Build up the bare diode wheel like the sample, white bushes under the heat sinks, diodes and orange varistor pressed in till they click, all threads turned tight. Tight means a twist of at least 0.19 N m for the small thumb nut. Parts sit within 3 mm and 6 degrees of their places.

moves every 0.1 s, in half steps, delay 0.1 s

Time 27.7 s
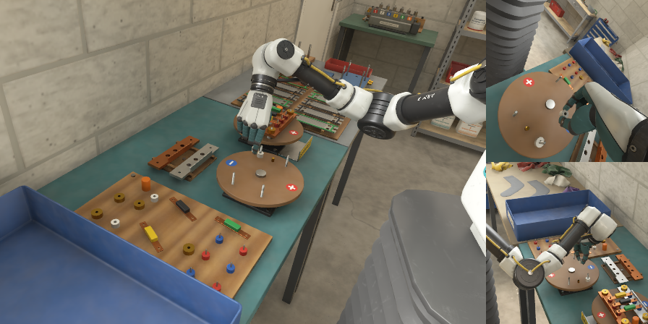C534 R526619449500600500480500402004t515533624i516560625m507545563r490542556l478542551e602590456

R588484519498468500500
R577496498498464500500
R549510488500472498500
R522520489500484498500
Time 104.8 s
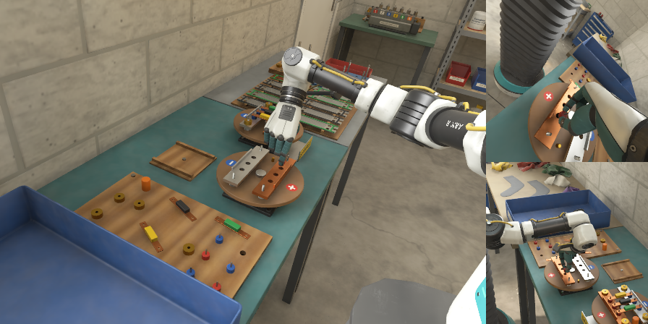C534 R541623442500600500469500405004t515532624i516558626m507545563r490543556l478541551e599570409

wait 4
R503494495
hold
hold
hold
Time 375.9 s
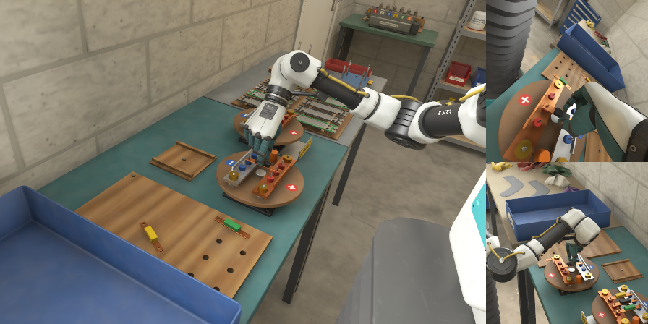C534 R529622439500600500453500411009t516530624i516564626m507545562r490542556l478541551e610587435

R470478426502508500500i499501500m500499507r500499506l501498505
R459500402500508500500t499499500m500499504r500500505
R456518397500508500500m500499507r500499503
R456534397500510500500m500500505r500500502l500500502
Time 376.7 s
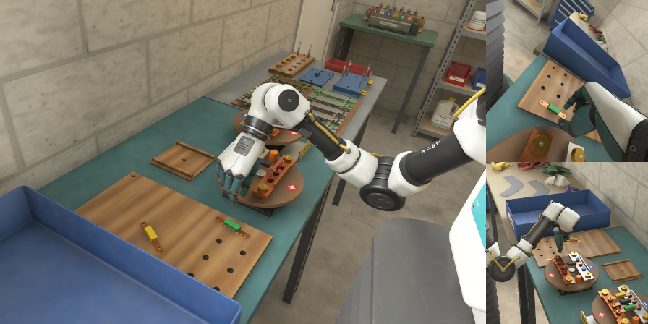C534 R514630406500600500444500417010t515529624i515565626m506543574r490540564l478539558e595611409

R493536477
R498522492
R500512498
hold
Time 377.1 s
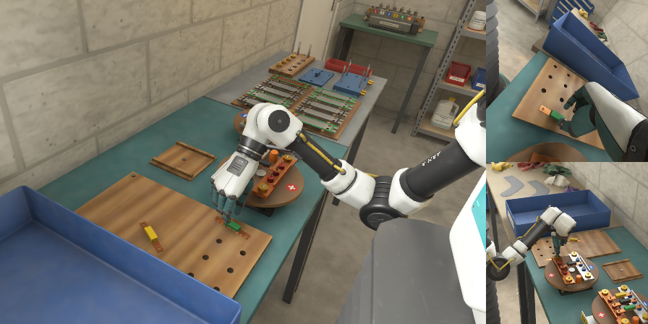C534 R512638401500600500443500418010t515529624i515565626m506543574r490540566l479539560e592617398

hold
hold
hold
R502498498
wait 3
R504508497
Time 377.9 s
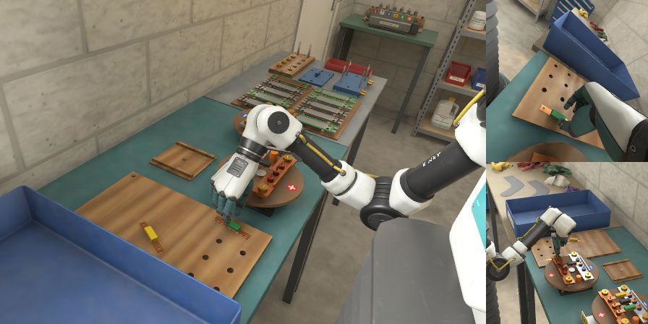C534 R512638401500600500443499418010t515529624i515565626m506543574r490540566l479539560e593617397

R505520497
R505524497
R502518498
R500510498
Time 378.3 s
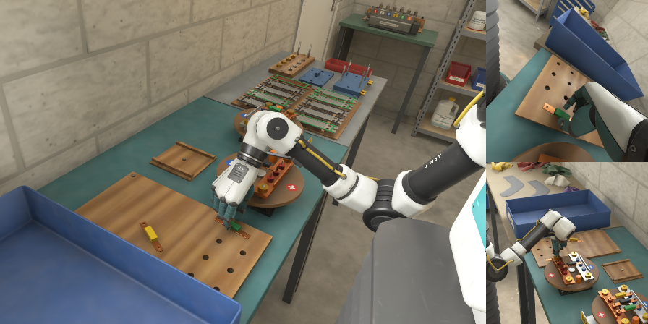C534 R513642401500600500443500418010t515529624i515565626m506543574r490540566l479539560e594618396

R500506498
hold
hold
hold
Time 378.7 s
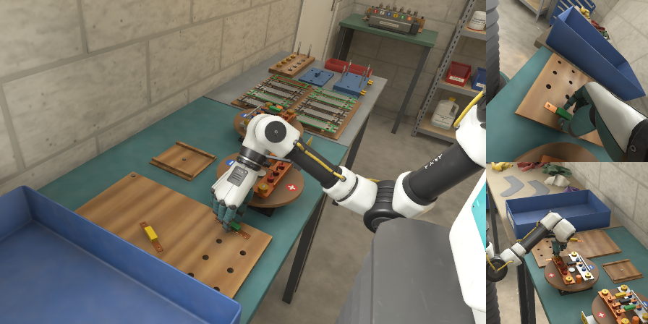C534 R513644401500600500443499418010t515529624i515565626m506543574r490540566l479539560e594618396

Rt500504500i500494500
hold
R502498498t500504500i501493499
Rt500504500i501493499
Rt500501500i500496499
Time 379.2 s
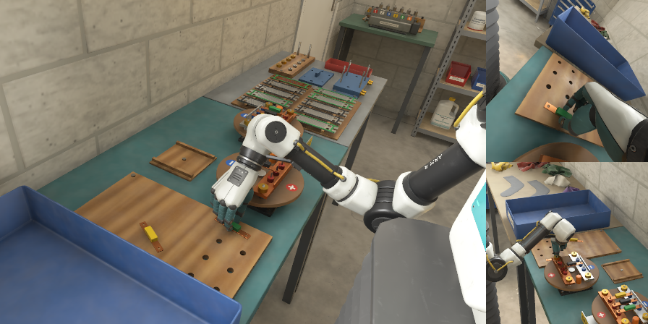C534 R513644401500600500443500418004t515532624i516559626m506543574r490540566l479539560e594618396

Rt501506498i501493498m500500499r500501499l500500499
Rt501511496i502489496m501500497r500500497l500500497
hold
Rt501512496i502489496m500500497r500500497l501500497
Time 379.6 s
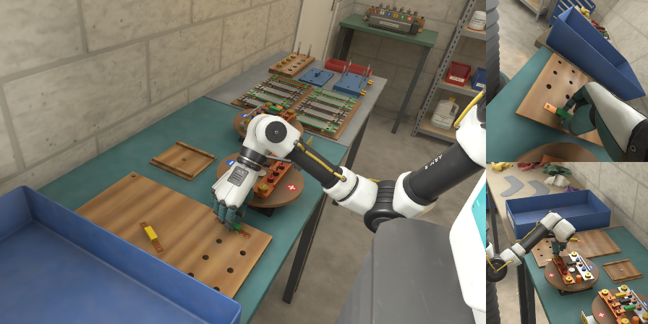C534 R513644401500600500443500418003t515533624i516558625m506544572r490540564l479539558e594618396

Rt501512497m500500497r500500497
Rm500500497r500500497l501501498
Rm500500497r500500497l500500498
hold
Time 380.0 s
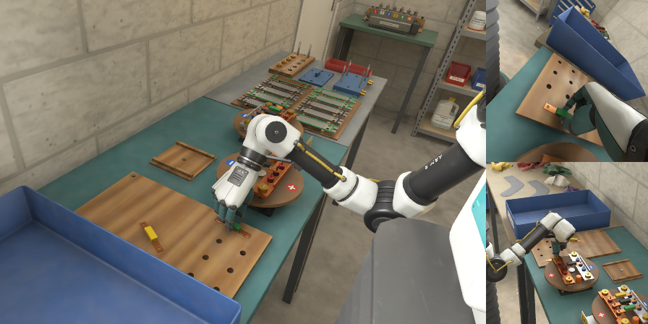C534 R513644401500600500443500418003t515533624i516558625m507544569r490540561l479540555e595618396

R500490498m500500497r500501497l500500498
R500478498
R504456509502498500500m500500497l500501498
R512430526
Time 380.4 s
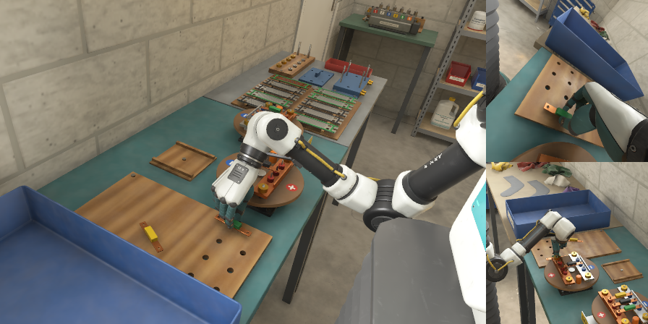C534 R513641401500600500443500418003t515533624i516558625m507544565r491541558l479540553e594618396

R522414547500498500500t502511496m500501498r499501499l500501499
R530416567500496500500
R537428580500496498500
R539438588498496498500r500502499l500501499
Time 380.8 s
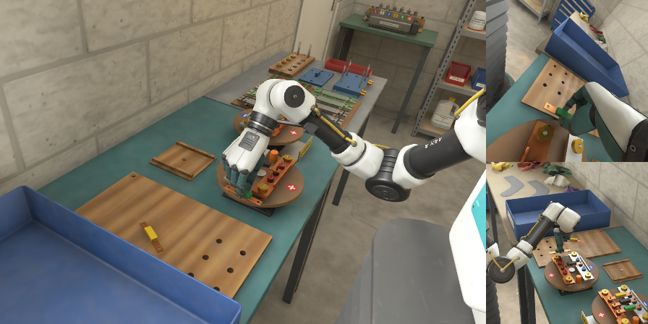C534 R518625413500600501445501416003t515533624i516558625m507545563r490542557l478541551e598609414

R542446593498494500500
R542454595500494500500
R542468593500496500500
R539484590500496500500
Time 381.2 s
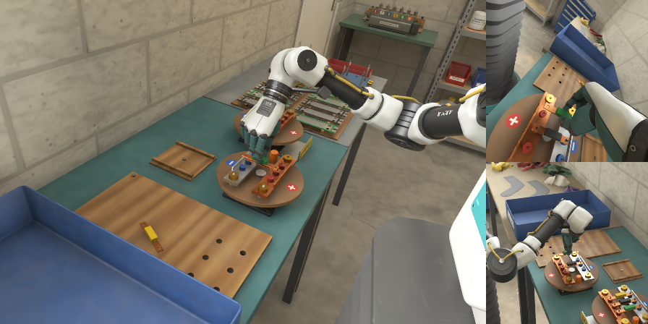C534 R527615433500600500448500415003t515533624i516558625m507545563r490543556l478542550e610587435

R533500573500496500500
R522514547
R510518520
R503514504
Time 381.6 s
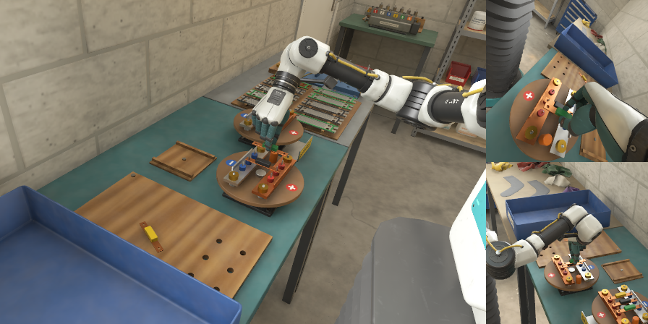C534 R533616446500600500450500414003t515533624i516558625m507545563r490543556l478542550e615576441

R500506498
hold
hold
hold
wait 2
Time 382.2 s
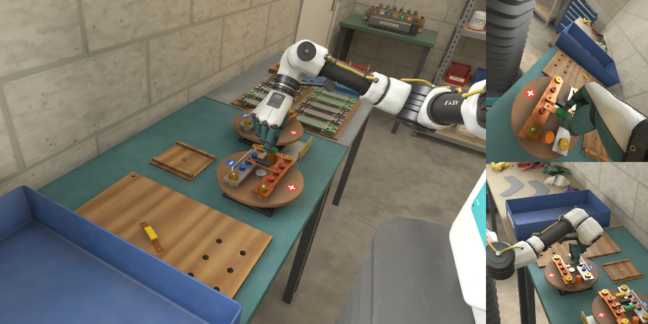C534 R533618447500600500450500413003t515533624i516558625m507545563r490543556l478542550e615578440

hold
R500500498500498500500
R500504498500494500500
R502506498
R502506498
R502504498
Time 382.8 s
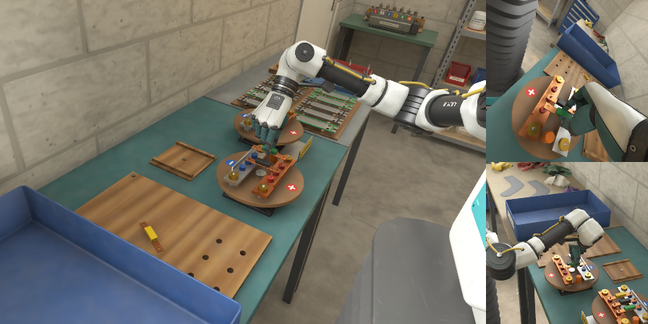C534 R533619447500600500452500412003t515533624i516558625m507545563r490543556l478542550e614579439

R500502498
R500502498
R500506498
R502508498
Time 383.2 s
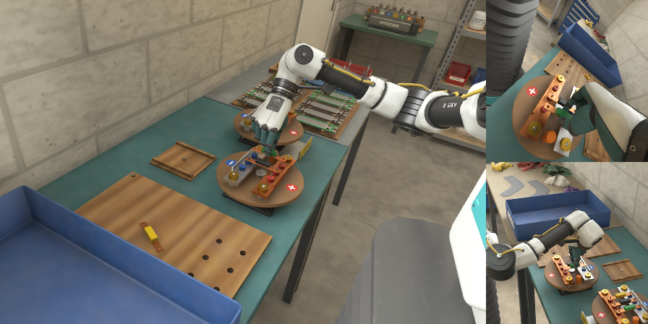C534 R533621447500600500452500412003t515533624i516558625m507545563r490543556l478542550e614580439

R502508498
R500506498
R500506498
R499506496
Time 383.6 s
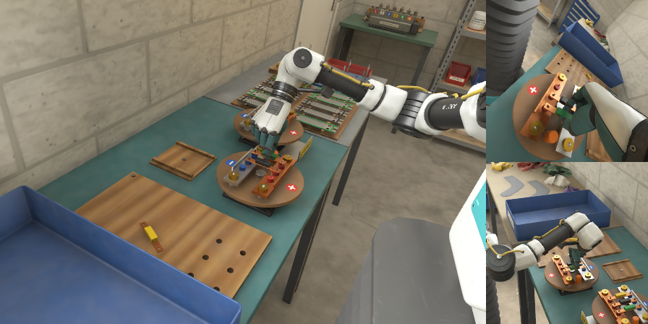C534 R533623447500600500452500412003t515533624i516558625m507545563r490543556l478542550e614581438

hold
hold
hold
R502496498t501507498i501494498
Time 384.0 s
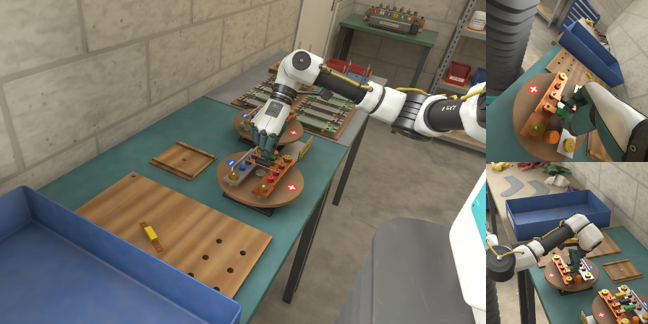C534 R533624447500600500452500412003t515533624i516558625m507545563r490543556l478542550e613582438

R502494498t500501500i500499500
R500492498t500498500i500502500
R500488498t500496500i500503500
R499480496t500496500i499503500
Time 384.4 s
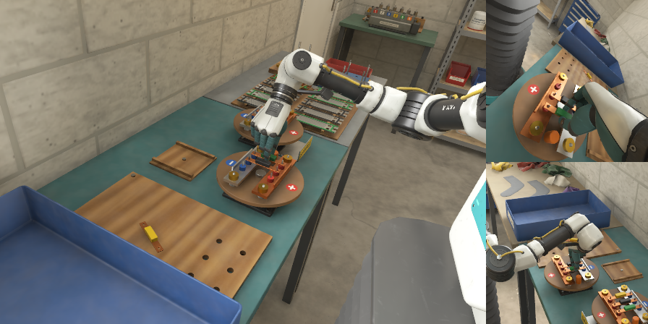C534 R533624447500600500452500412005t515531624i516559626m507545563r490543556l478542550e614582438

R492472491i499504500m500500501
R469472470500506500500t500500501i499504500m500501504r500499502l500499501
R444476446500512500500t500501500m500500505r500498506l501498505
R427484431500514500500t500501500m500497505r500499504l500499504
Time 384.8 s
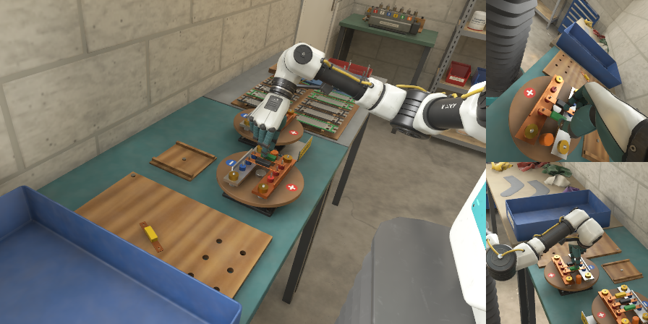C534 R530619445500600500451500413011t515528624i515564626m507545565r490543556l478541551e612582438

R419494427502516500500m500499506r500499506l501499506
R419502427502516500500r500499505
R421508426500516500500m499501503r500498503l501499504
R421510426500516502500m499500502r500500502l500500502
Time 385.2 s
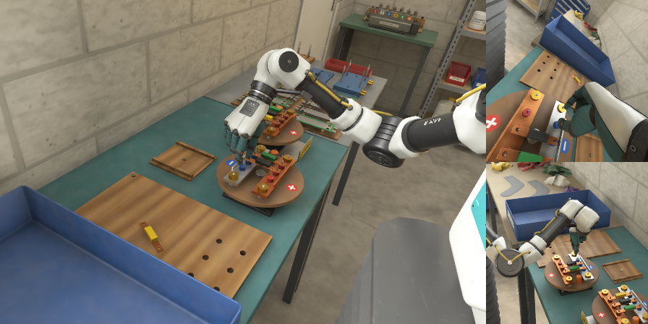C534 R514618430500600500441500419010t515529624i515565626m507544572r490541564l479539558e595597426

R421512426500518502500r500500501l500500501
R421514426500518500500m500500501r500500501
R423518426502516500500m500500501
R424520428502516500500
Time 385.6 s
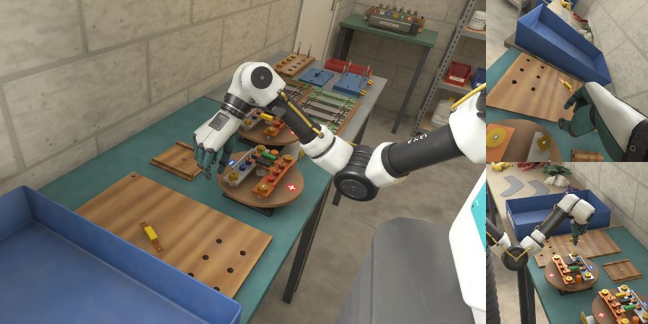C534 R497622416500600499432500427010t515529624i515565626m506544573r490540566l479539559e576607407

R424522430502516502500
R424526430500516502500
R429530431500514502500
R434534438502514502500
